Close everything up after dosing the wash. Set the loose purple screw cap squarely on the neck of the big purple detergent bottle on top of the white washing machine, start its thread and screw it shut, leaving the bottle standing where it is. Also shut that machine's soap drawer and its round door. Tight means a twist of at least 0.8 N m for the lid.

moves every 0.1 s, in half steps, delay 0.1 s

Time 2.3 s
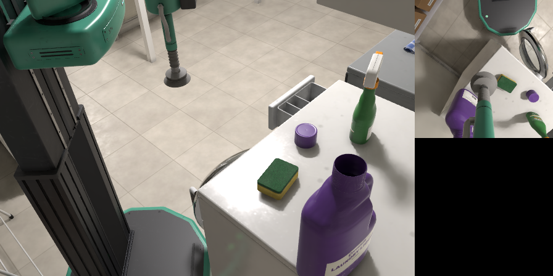C543 R474602394499600500502500600040e426494443

hold
R500494500
R500480500e500482500
R501464497e500464500
R501454497e500456500
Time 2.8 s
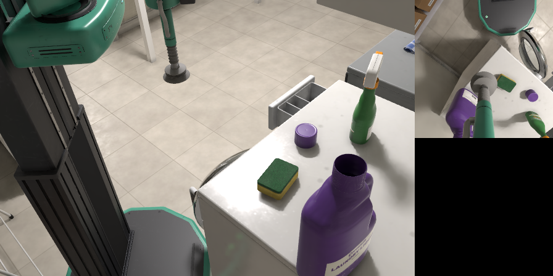C543 R474599395499600500502500600040e425493443

R499454498e498458501
R500460500e500458500
R500476500e502468496
R500492500
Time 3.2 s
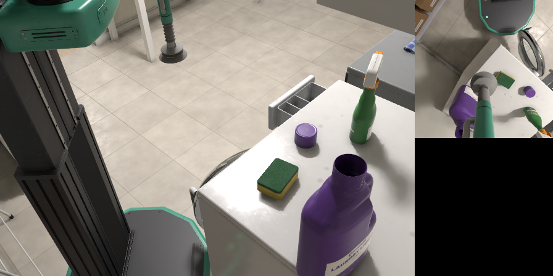C543 R474590394499600500502500600040e425483443

hold
hold
hold
hold
R508506509499490498500
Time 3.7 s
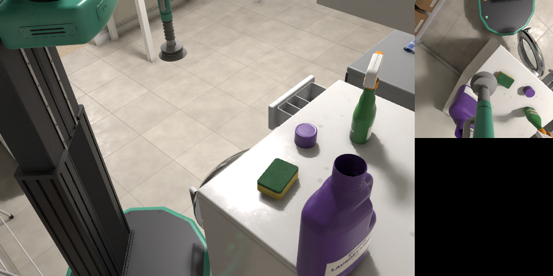C543 R474590394499600500502500600040e426482443

R520514520499478498500
R532524536498464497500
R544534548495454496500
R554542558495442496500
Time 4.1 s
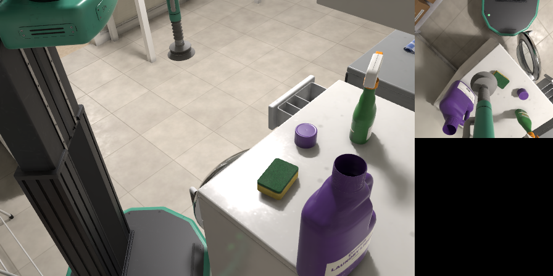C543 R478593399501600499486501599040e427482444

R561548566494434494500
R563548569496432493500
R563548569496432493500
R563548566495434492500
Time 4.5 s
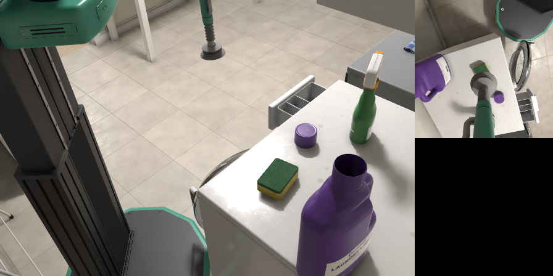C543 R491603413504600496443505582040e433484445

R563550569495434492500
R562548567495436492500
R562548567495438492500
R562554565495440492500
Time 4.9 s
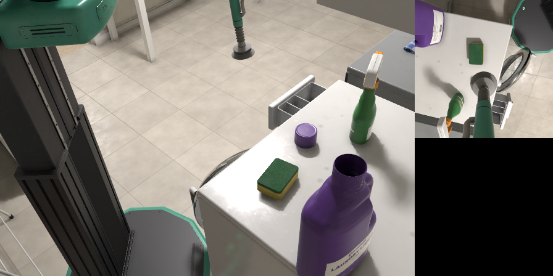C543 R504613428511599496412511545040e443488447

R560560561492440491500
R559564555492444491500
R557570552494446490500
R552576545494450490500
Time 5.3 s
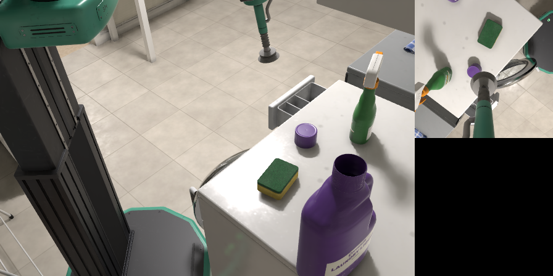C543 R517626441517598496402517502040e457496450

R548582538492450491500
R545586530492454491500
R542592525492456491500
R537594517491458494500
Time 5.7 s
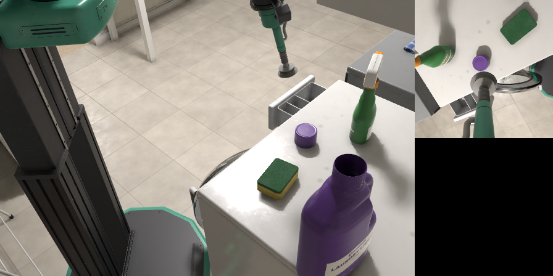C543 R528644450523597498409521465040e470509453

R533594510491460496500
R525586506492466498500
R517572501494474499500
R511552498494482499500
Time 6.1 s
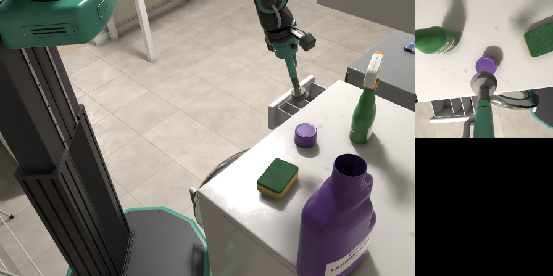C543 R536664454525597499423519439040e481527455

R506534498496488498500
R503514498499494498500
hold
hold
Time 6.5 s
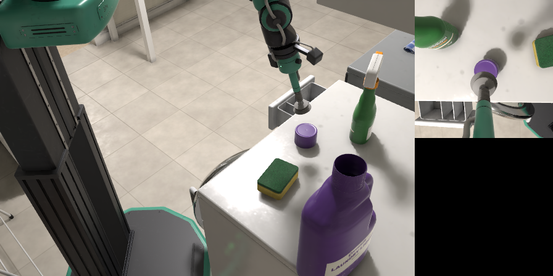C543 R538673454525597499430518431040e484535455

hold
hold
hold
R496498498
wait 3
R499518498
R503538501
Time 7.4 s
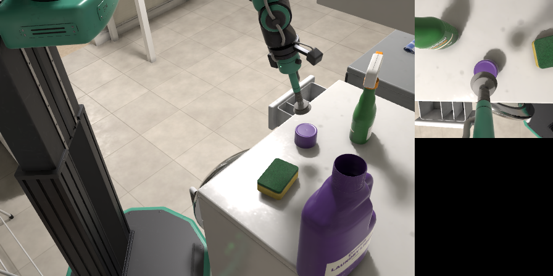C543 R538672454525597499430518431040e484535455

R504552502500498500500
R506556501
R503548501
R504534500
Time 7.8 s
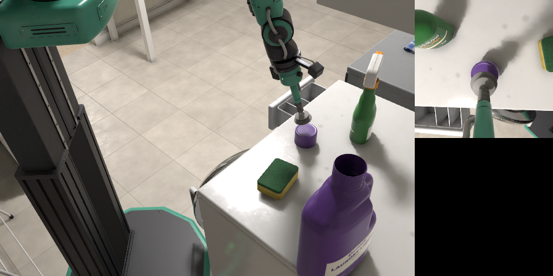C543 R539683454525597499431517430040e487545455

R504526500
R503526498
R505524497
R503522498
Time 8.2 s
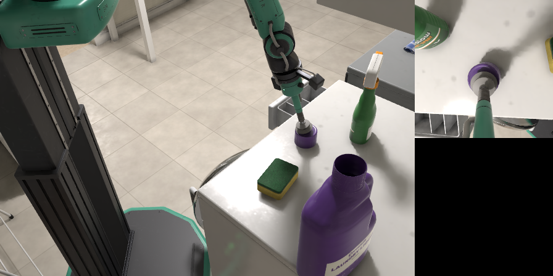C543 R540690454525597499431518430040e488552455

R499514498
hold
hold
R496500498500500500460
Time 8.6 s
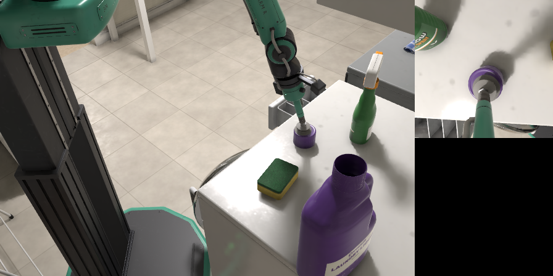C543 R541693454525597499431518430040e488555455

hold
hold
hold
hold
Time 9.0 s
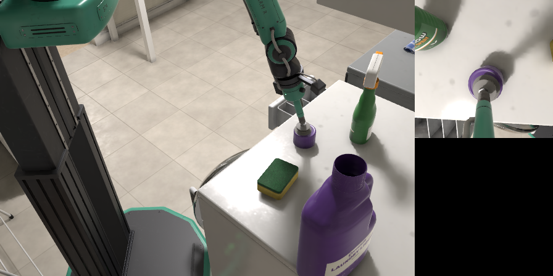C543 R541693454525597499431518430000e488555455

R502500499501500497500
R506500498
R507488496
R505474497
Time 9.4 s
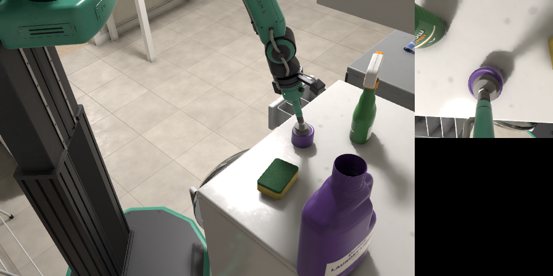C543 R540693455524597500431517430000e488555455

R503450498
R501432497500500496500
R500414496
R500402493
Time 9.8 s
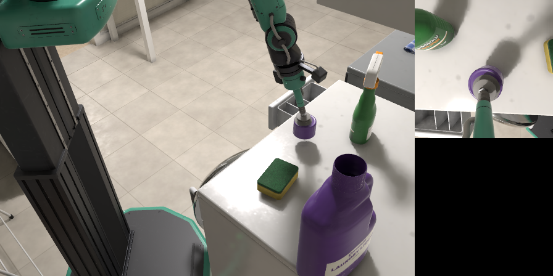C543 R540682455525597500431518430000e487545455

R500396486501504497500
R499398479500506496500
R497400469500508496500
R497404457500510496500
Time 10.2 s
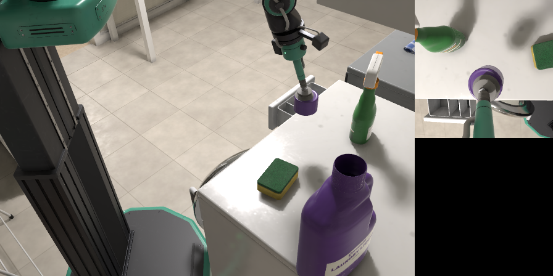C543 R540660452526597499430519431000e481526454

R492410443499512498500
R489418434499514498500
R490426424500516496500
R487434416500520496500
